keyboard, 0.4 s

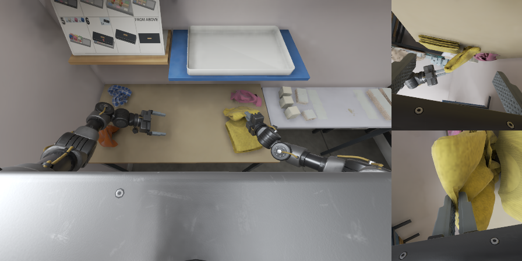R 284 707 444, -21 44 87, 10 90 -43, 7. L -179 726 393, 88 47 9, -10 0 99, 110. Base. Head 0 64. Camera 1617, 0 90 44, 100 0 0

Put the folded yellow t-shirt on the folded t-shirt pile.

R> d5 f15 s23 x1
